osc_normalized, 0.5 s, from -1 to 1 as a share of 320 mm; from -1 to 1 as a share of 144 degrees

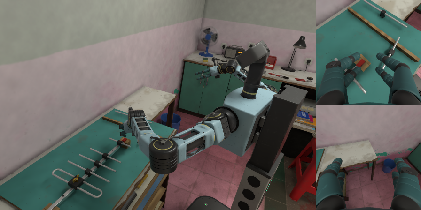R 502 -402 290, 87 0 -50, 0 -100 0, 112, tips 19 -66 131, 19 66 131, -19 66 131, -19 -66 131. L 504 295 117, 53 -33 -78, -53 -85 0, 34, tips 19 25 131, 19 -25 131, -19 -25 131, -19 26 131. Base. Camera -201 963 804, 55 -69 -47, -75 -65 9

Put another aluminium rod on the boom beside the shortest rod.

[0.000, -0.001, -0.001, 0.000, 0.000, 0.000, -1.00, 0.000, 0.000, 0.000, 0.000, 0.000, 0.000, 0.000, 0.000, 0.000, 0.000, 0.000, 0.000, 0.008, -0.279, -0.036, -0.001, 0.000, -0.168, 0.38, 0.000, 0.000, 0.000, 0.000, 0.000, 0.000, 0.000, 0.000, 0.000, 0.000, 0.000, 0.000, 0.000, 0.000, 0.000]
